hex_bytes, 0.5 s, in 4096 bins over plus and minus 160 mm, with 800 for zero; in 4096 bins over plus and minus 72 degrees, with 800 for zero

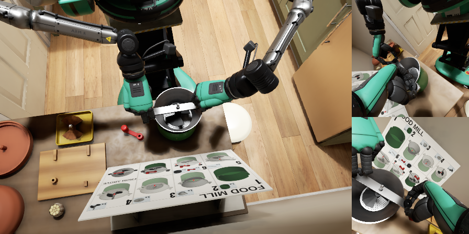R -83 661 274, 2 100 1, 16 0 -99, 16, tips 14 30 124, 24 63 125, 6 60 125, -10 43 56, -22 42 51. L 94 661 303, 1 100 0, 99 -1 -12, 16, tips 15 -30 124, 24 -62 125, 6 -60 124, -10 -42 56, -22 -42 50. Base. Camera 800, 0 93 36, 100 0 0

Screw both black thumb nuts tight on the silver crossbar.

8028047F47F180BCFBFCA8008008008008008008008008008008008008008008007FE80C7F88047F4CF9FB9800800800800800800800800800800800800800800800800800800
